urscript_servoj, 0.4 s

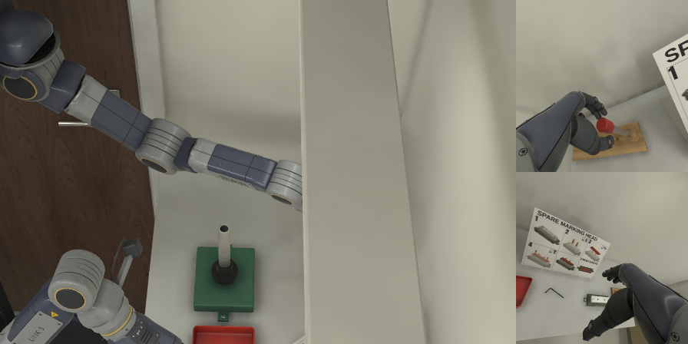R joints 17 64 -28 93 24 -112 22, 566 -174 402, 0 0 -100, 100 0 0, 96, tips 15 -12 123, 21 106 124, 4 106 125, -13 107 122, -28 104 102. L joints 13 58 -24 50 -4 -77 43, 703 290 212, -1 0 -100, -80 -60 0, 40, tips 16 -19 125, 24 -74 126, 7 -74 126, -10 -40 66, -21 -39 60. Torso joints 734. Base. Camera 918 -650 1664, -24 56 -79, 91 42 2
servoj([0.3023, 1.1199, -0.4835, 1.6239, 0.4178, -1.9559, 0.3783]) # right
rq_move(0) # right
set_thumb([0.015, -0.012, 0.123]) # right
set_index([0.021, 0.106, 0.124]) # right
set_middle([0.004, 0.106, 0.125]) # right
set_ring([-0.013, 0.107, 0.122]) # right
set_little([-0.028, 0.104, 0.102]) # right
servoj([0.2211, 1.0097, -0.4238, 0.8708, -0.0697, -1.3427, 0.7486]) # left
rq_move(150) # left
set_thumb([0.016, -0.019, 0.125]) # left
set_index([0.024, -0.074, 0.126]) # left
set_middle([0.007, -0.074, 0.126]) # left
set_ring([-0.010, -0.040, 0.066]) # left
set_little([-0.021, -0.039, 0.060]) # left
set_torso([0.734])
set_base([0.000, 0.000, 0.0000])

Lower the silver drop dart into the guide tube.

servoj([0.2210, 1.0027, -0.4248, 0.8686, -0.0729, -1.3338, 0.7532]) # left
rq_move(158) # left
set_thumb([0.015, -0.023, 0.125]) # left
set_index([0.024, -0.071, 0.126]) # left
set_middle([0.007, -0.071, 0.126]) # left
set_ring([-0.010, -0.041, 0.066]) # left
set_base([0.000, 0.000, -0.0001])
